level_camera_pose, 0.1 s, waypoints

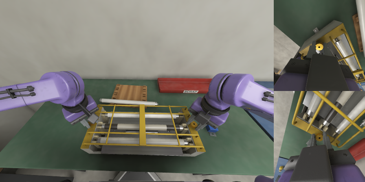R 241 376 172, 0 100 0, -66 0 75, 26. L -195 377 182, 0 100 0, 74 0 67, 26. Base. Head 0 46. Camera 489, 0 72 70, 100 0 0
R560594293500600500434500575026 L451594296500600500574500567026 B500500500 E500500

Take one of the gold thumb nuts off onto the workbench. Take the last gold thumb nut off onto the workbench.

R561585295500600500434500575000 L449584299500600500575500566000 E499500
